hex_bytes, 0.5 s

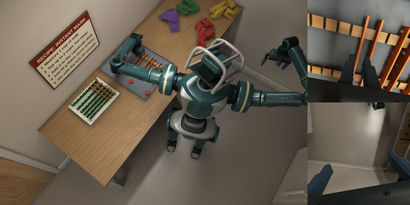R 672 1218 769, 0 100 0, -96 0 27, 110. L -168 1510 1060, 0 100 -1, 80 0 -59, 17. Base. Camera 2379, -3 91 40, 100 3 0

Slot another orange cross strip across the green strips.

80080080080080080000080680092E800800800D92800800800
